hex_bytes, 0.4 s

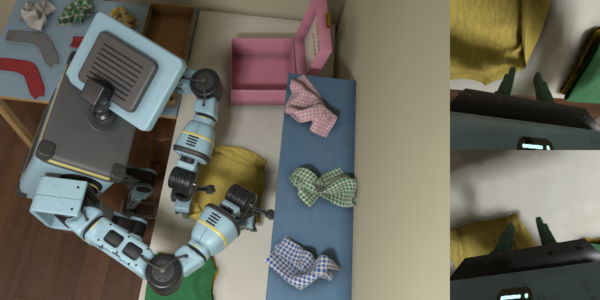R 85 1525 481, 24 97 -3, -14 0 -99, 45. L -141 1549 532, 0 99 -11, -15 -11 -98, 39. Base. Camera 2399, -1 90 44, 100 1 0

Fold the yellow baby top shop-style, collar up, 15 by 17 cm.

80080080080080080097681A84E80D7C37FA7FEA5C800800800
